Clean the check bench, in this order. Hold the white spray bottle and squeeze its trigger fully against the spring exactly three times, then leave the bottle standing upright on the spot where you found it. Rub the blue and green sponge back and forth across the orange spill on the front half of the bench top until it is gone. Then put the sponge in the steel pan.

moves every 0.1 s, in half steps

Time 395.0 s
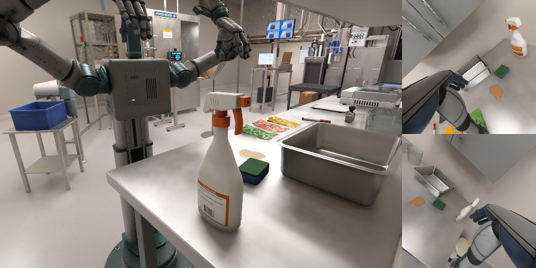C519 R459490411500600500573500432093t515490622i521603619m504605623r487605619l472601598e363482419 L529503464499600500427499569093t515510622i521397619m504395623r487394619l472398598e537495554

Rt500501500i500499500m500499500r500499500l500499500
R503504496500502496500t500505500i500496501m500495500r500495500l500497502 L507506492497504495500
R505510493500506491500 L519518480493510490500
R509516487498510487500t500505500m500495500r500496500 L529528468489514483500
R511520481498512483500t500504500m500496500r500497500l500498501 L536534460485518478500
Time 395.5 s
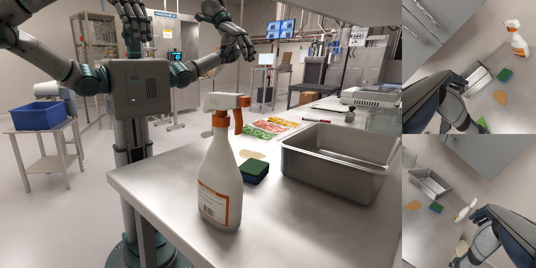C519 R461492409507600499569494428088t515496622i521600620m504599623r488600620l472598600e362484418 L534507459509599494434510574093t515510622i521397619m504395623r487394619l472398598e539498555

R513524480498514479500l500498501 L535536457482522476500
R513526480498514479500t500501500i500503499m500499500 L527532456482524476500
R513526480498514479500t500509501i500499501m500498500r500499500 L518526456482526476500
R515528480499516476500t500501500i500499501m500499500 L514522455480526476500
R515526480499516476500t500498500 L506518457479526479500
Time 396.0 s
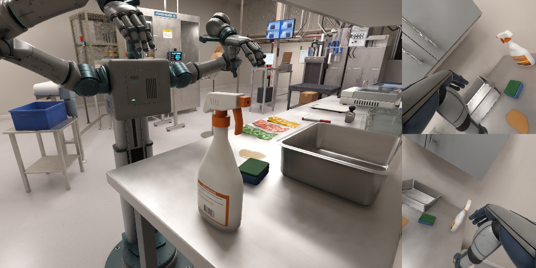C519 R465499403528596496556480419082t515501623i521599620m504597623r488597620l472597601e357491415 L541515446527593474457536583093t515510622i521397619m504395623r487394619l472398598e541508557

R514526478498516479500i500497501m500501500 L501514460480526481500
R514526478498516479500 L497508461478526482500
R515528480498516477500 L491506462478526482500
R515528480498516477500 L489502463478526482500
R515528480498514479500 L485498465479528484500
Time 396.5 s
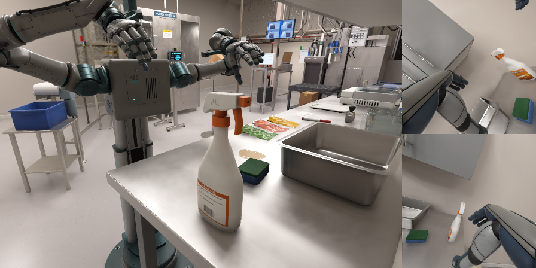C519 R470506397546588489538469413084t515498622i521597621m504597623r488597620l472597601e355497414 L539516435533580450485557581093t515510622i521397619m504395623r487394619l472398598e541514560

R515528480498514479500 L483496468479528484500
R515528481499516476500 L482494471479528484500
R514526482499516476500 L481490474480528485500
R515526480498516479500 L480490476478528486500
R515528480498516479500 L478490477480528485500
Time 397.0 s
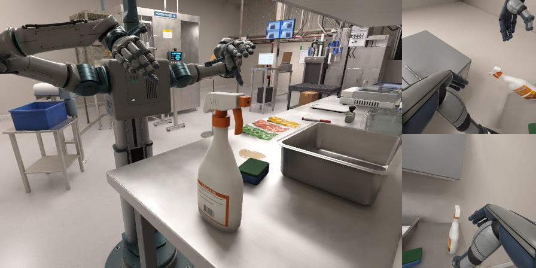C519 R474513391561577480518462409084t515498622i521597621m504597623r488597620l472597601e355501412 L533513426527563428515571568093t515510622i521397619m504395623r487394619l472398598e541517560

R517528481498516477500 L477488480479528484500
R515528481498514477500 L478488482479528484500
R515528480498514479500 L480488485481528483500
R515528480500516478500 L478490486483530484500
R517528481500516478500 L480488487483530484500
